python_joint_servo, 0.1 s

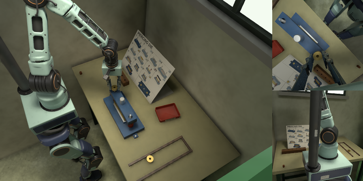R joints -58 20 -69 137 30 39 -94, 342 -28 171, 0 0 -100, -86 51 0, 33. Torso joints 415. Base. Camera 88 -711 1099, 30 52 -80, 88 -48 2
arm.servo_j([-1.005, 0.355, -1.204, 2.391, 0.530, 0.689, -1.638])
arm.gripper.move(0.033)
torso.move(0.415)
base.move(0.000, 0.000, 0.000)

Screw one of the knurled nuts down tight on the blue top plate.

arm.servo_j([-0.986, 0.361, -1.184, 2.397, 0.545, 0.677, -1.652])
arm.gripper.move(0.001)
